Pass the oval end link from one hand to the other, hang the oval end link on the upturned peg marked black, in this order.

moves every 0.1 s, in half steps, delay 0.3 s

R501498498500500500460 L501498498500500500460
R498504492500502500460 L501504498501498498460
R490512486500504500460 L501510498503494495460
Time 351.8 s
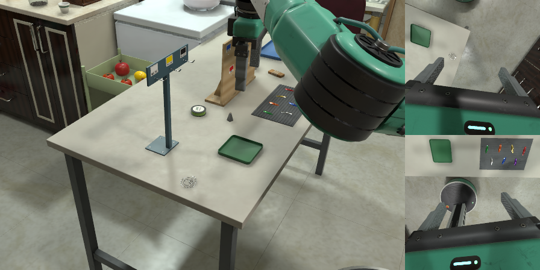C534 R581589558500600500534500594110e660549604 L526593445501600499467500406110e545551355

R476526473500508500461 L499522498504488493460
R460542459500512500500 L495536497507482488460
R449558447501516502500 L493548496512476482460
R440568437501520502500e419490474 L492554494513472480460
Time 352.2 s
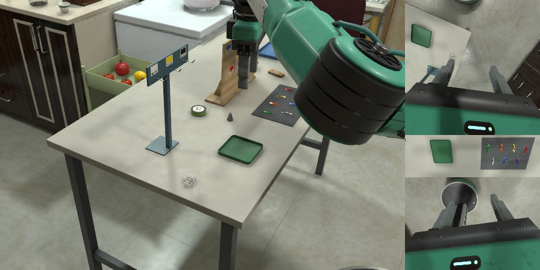C534 R579591556500600499536501593060e658549604 L526594445503600501470502405070e545552354

R436572432501522502500e408490467 L493558496515470477478
R434572431501522502500e403498462 L493558496515470477500
R434574433501522502500e402506458 L493558498515470477500
R436574432498522501500e403512454 L492558500515470477500
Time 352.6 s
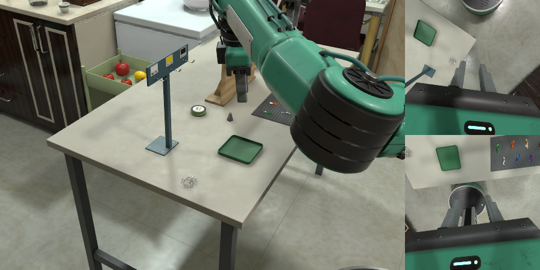C534 R567605544500600500548500588048e644547600 L525606445516598511490512401022e544559350

R436574432499522502500e406518449 L491558498513470478500
R435574435501522502500e406524444 L491558498513470478500
R435574435501522502500e410530441 L491558498515470479500
R435574435499522502500e413536438 L492556500515468479500
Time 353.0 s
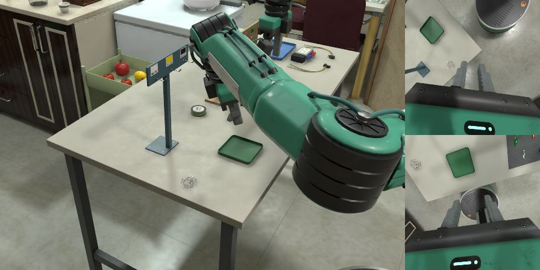C534 R552621530501600500562500578048e623547591 L522619444528592526516522404022e545569345

R437574434499522502500e418540435 L489556499513468478500
R435572435501522502500 L490556501513470478500
R435574435501522502500 L490556501515470477500
R435574435499522502500 L488554501515470477500
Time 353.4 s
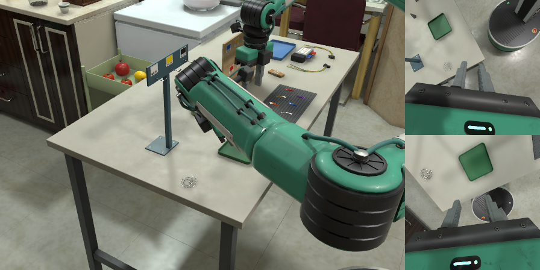C534 R538638515501600500574499567048e604553578 L520632444535583543542527413022e546578340

R437574436499522502500 L487554499513470478500e506536492
R437572436499522502500 L490556501513470478500e508536492
R435572437501522502500 L488556501513468480500e510542491
R435572437501522502500 L487556499513468480500e509538494
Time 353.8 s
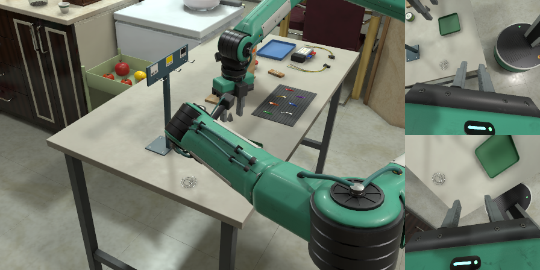C534 R525652502501600500583499555048e588564562 L517643444537573557562526426022e549587336

R438574438501522502500 L487554499515470477500
R439574442499522502500 L485554500515470477500
R447572450499518502500 L485556500513468480500
R459570461501514502500 L485556500513468480500e521566494
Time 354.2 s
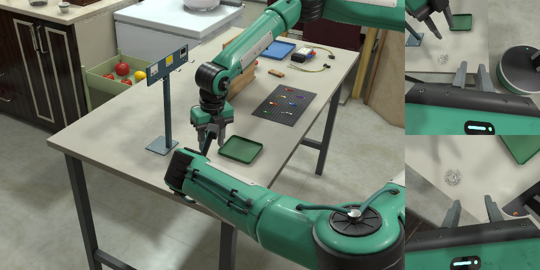C534 R509671486501600500592499539048e577578542 L513658444532559574583519448022e551595334

R473564476501510502500 L487550499513472480500e522572498
R487554491501506502500 L489544497511476480500e521564501
R496540501501504502500 L490532501508480485500e516548504
R502526506 L494522502504486493500e513536503
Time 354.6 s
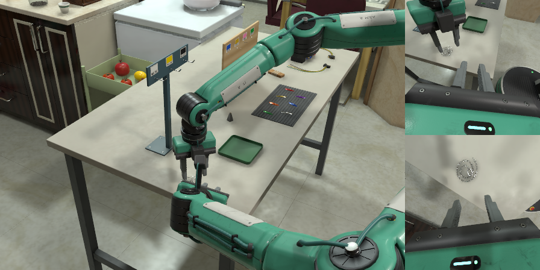C534 R497687475501600500596499527048e573596521 L509670443522546586595508471022e555607332

R502512506 L498510501503492497500
R503504503
L502498501500500500500
hold
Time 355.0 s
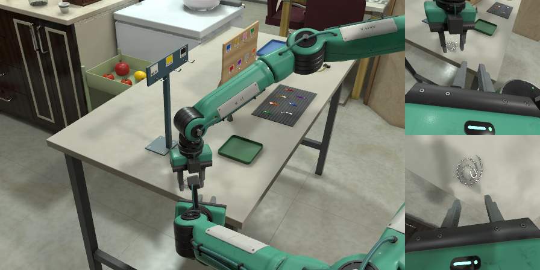C534 R496695475500600500597500525048e574605513 L507677443515539591599500484022e559617332

hold
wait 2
R507494502 L505496503
R507494504
L505496503
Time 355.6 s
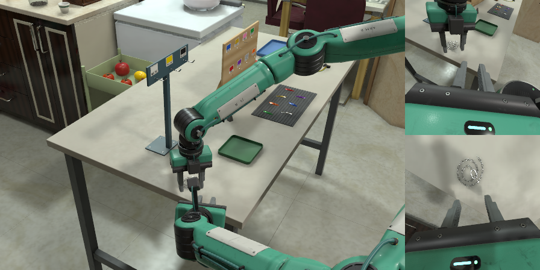C534 R495696475500600500597500525048e574606513 L507677443515539591599500484022e559618332

hold
hold
hold
R505498503
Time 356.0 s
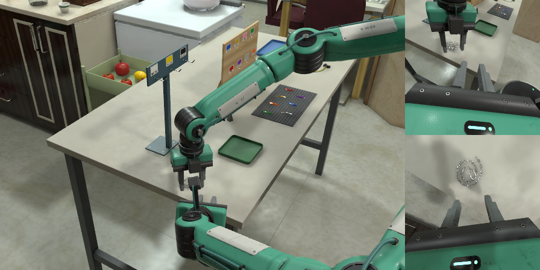C534 R496695475500600500597500525048e574605514 L507677443515539591599500484022e559618332

R503502505
R502506508
R502506508500498500500
R502506508
R502506508
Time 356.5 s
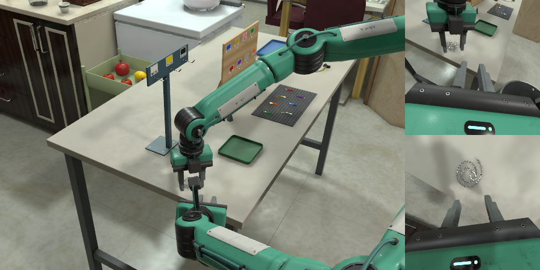C534 R496696476500600500597500525048e574605514 L508677443515539591599500484022e559618332

R504504507
R505504509499498502500
R503506510
R502506508
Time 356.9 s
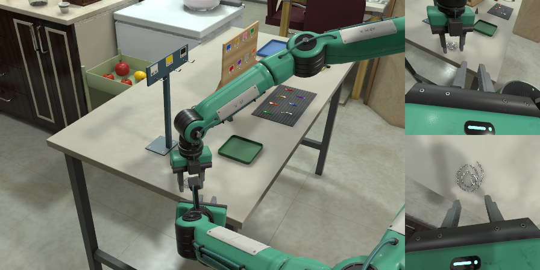C534 R495698477500600500597500526048e574607513 L507677443515539591599500484022e559618331

R503506505
R504506507
R504506507
R504506507500500500500
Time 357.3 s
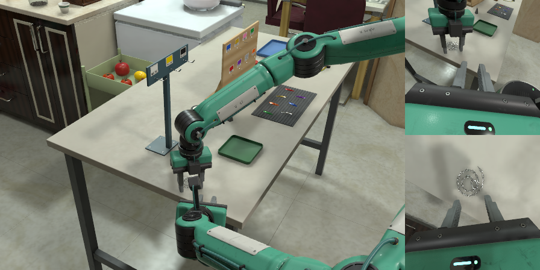C534 R495700479499600500596501527048e574608514 L508677443515539591599500484022e559618331

R504506507
R504498501
hold
hold
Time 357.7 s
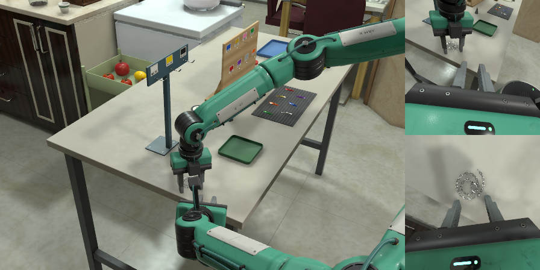C534 R495701480500600500596500527048e575610514 L508677443515539591599500484022e559618331

hold
hold
hold
R503496503
hold
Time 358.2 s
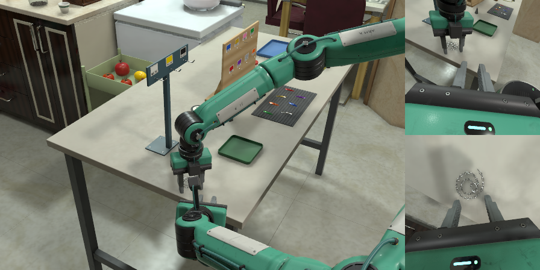C534 R495701479500600500596500526048e575610514 L508677443515539591599500484022e559618332

R504496501500500500460
R504496501500500500460
R504496501500500500460
R504496501500500500478
hold
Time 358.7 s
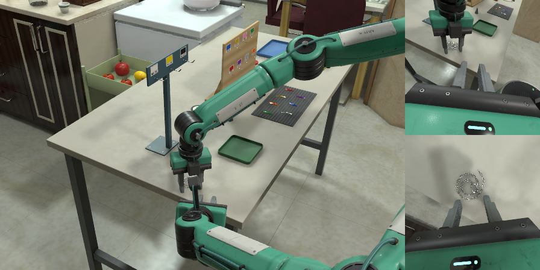C534 R495701480500600500596500527033e575610514 L507677443515539591599500484022e559618332

hold
R505494503
R505478503
R504462501
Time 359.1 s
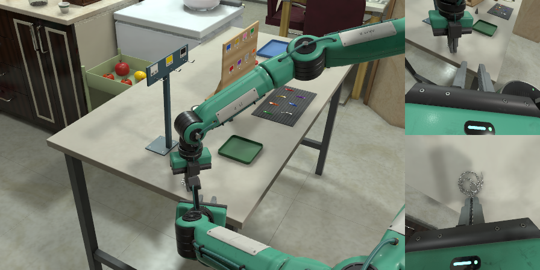C534 R495701480500600500596500527003e575610513 L507677443515539591599500484022e559618331

R504470501
R504488501
hold
hold
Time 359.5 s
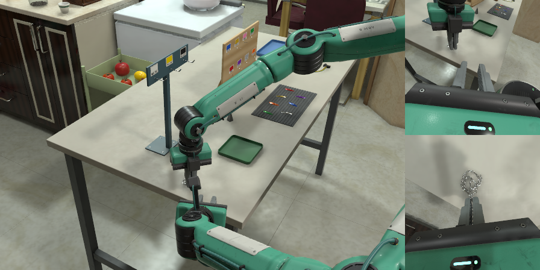C534 R495696480500600500596500527003e574606516 L508677443515539591599500484022e559618331

hold
hold
hold
hold
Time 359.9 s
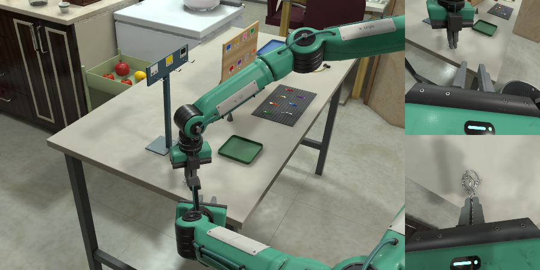C534 R495696480500600500596500527003e574606516 L507677443515539591599500484022e559618331

hold
hold
hold
hold
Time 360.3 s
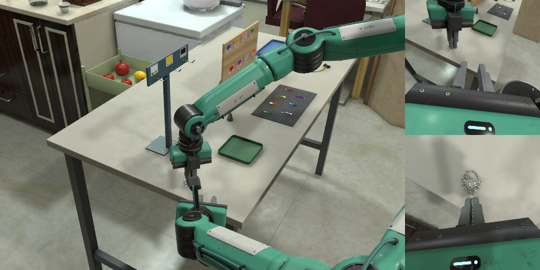C534 R495696480500600500596500527003e574606516 L508677443515539591599500484022e559618331

R507488502501496502500
R507478504501492502500
R511464510500488500500
R515450510498482499500
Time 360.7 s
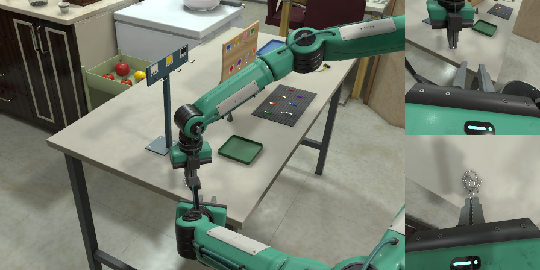C534 R495696480500600500596500527003e574606516 L507677443515539591599500484022e559618331

R516438514498478501500
R519432516500474500500
R521428515500472500500
R521428515500472500500
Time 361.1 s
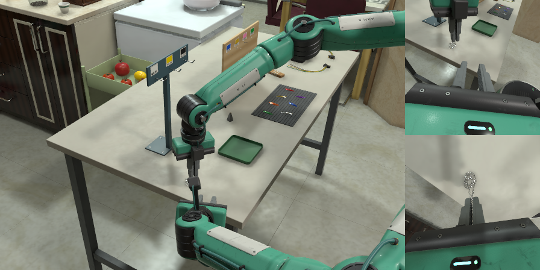C534 R497687481500600499593501538003e573599523 L507677443515539591599500484022e559618331

R519428516500474500500
R519430518499474498500
R524436520499472498500
R529444523500472500500
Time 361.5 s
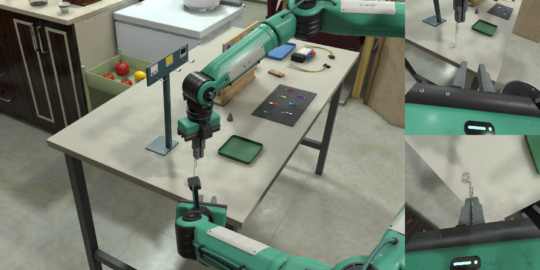C534 R501672485499600500583501556003e574587534 L508677443515539591599500484022e559618331

R537456531500474500500e515466541
R543466538500474500500e518468545
R546480540500472500500
R547492535500472500500
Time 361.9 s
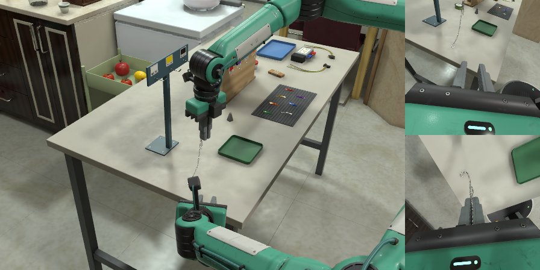C534 R506661488499600500571501570003e577577543 L507677443515539591599500484022e559618331

R538504519501474498500
R526516497501474498500
R512526474500474500500
R501530456500478500500
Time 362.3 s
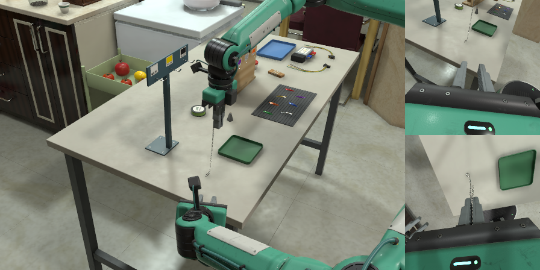C534 R516656497499600499553501585003e582571554 L508677443515539591599500484022e559618331

R495526443500482500500
R494518438501488502500
R495508441501494502500
R495500450
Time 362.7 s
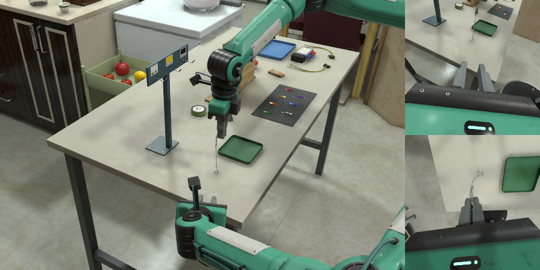C534 R517662490500600500537500593003e581575552 L507677443515539591599500484022e559618331

R496498464
R500498475
hold
hold
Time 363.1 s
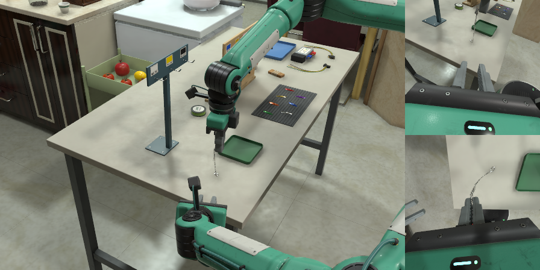C534 R516664479500600500533500594003e577578542 L508677443515539591599500484022e559618331

R502498501
hold
hold
hold
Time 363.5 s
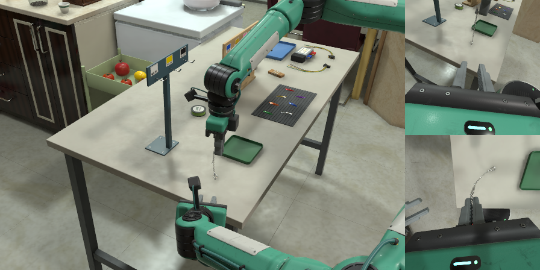C534 R515664476500600500533500594003e576578540 L508677443515539591599500484022e559618331

R502498501
hold
hold
hold
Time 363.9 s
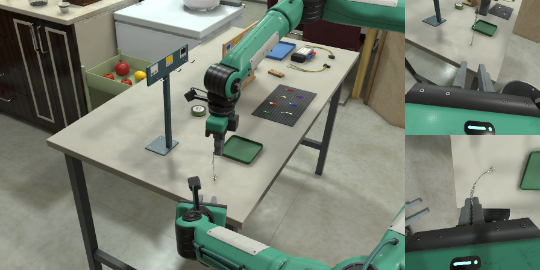C534 R515664475500600500533500594003e576578539 L507677443515539591599500484022e559618331

hold
hold
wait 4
R500498494
R500500484
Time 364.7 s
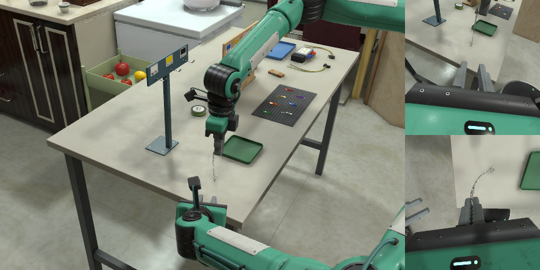C534 R515664475500600500533500594003e576578539 L507677443515539591599500484022e559618331

R499500471
R496502462
R503512458
R511522464
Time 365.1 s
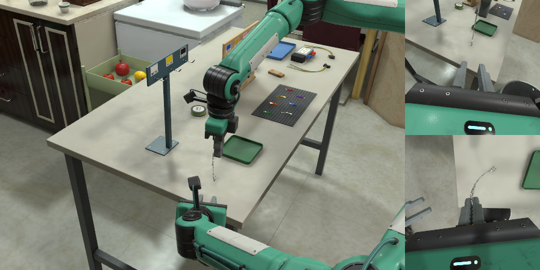C534 R515664474500600500533500594003e575579538 L508677443515539591599500484022e559618331

R520534476e497516482
R528542488e497518490
R530548502
R529550517498500501500
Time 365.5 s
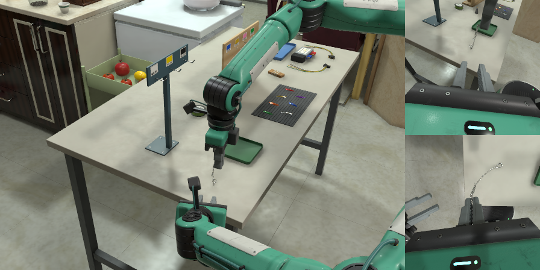C534 R515668464500600500533500594003e574582531 L507677443515539591599500484022e559618331

R526550528
R524548537
R522546542
R520544544
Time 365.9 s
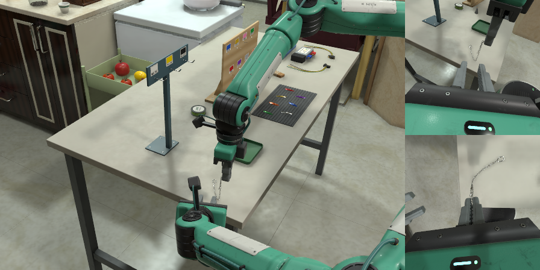C534 R521678465500600500533500594003e574585532 L508677443515539591599500484022e559618332

R517542547
R517542547
R516538543
R512530538
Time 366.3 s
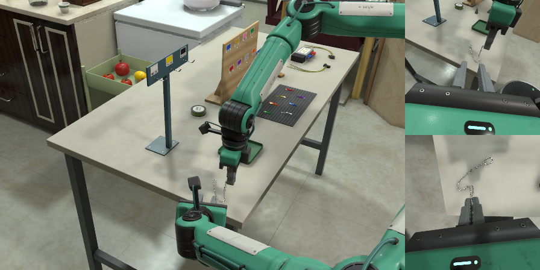C534 R525690475499600499533501594003e576590539 L508677443515539591599500484022e559618332

R510520528
R507512519500498500527
hold
hold
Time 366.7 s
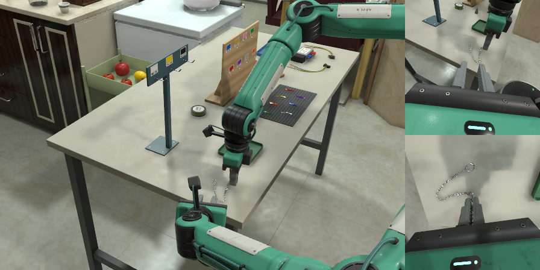C534 R528698484500600499533501594003e578594545 L508677443515539591599500484022e559618332

R502498501
hold
hold
hold
R503488503 L504498507500500500512
